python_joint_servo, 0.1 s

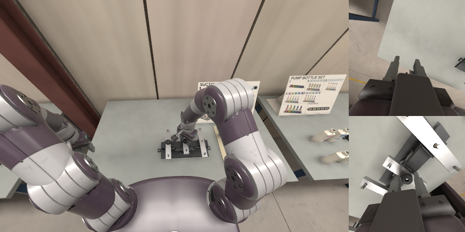R joints -19 12 34 108 1 26 58, 363 -84 123, 0 1 -100, -65 -76 0, 38. L joints 43 15 11 118 0 35 -26, 297 414 189, -1 0 -100, 30 -96 0, 40. Torso joints 763. Base. Camera 18 -2 783, 63 -3 -78, -5 -100 0
right.servo_j([-0.326, 0.206, 0.602, 1.885, 0.016, 0.450, 1.016])
right.gripper.move(0.038)
left.servo_j([0.759, 0.266, 0.200, 2.068, -0.003, 0.612, -0.456])
left.gripper.move(0.040)
torso.move(0.763)
base.move(0.000, 0.000, 0.000)

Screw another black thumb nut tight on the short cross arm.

right.servo_j([-0.329, 0.209, 0.600, 1.881, 0.006, 0.458, 0.537])
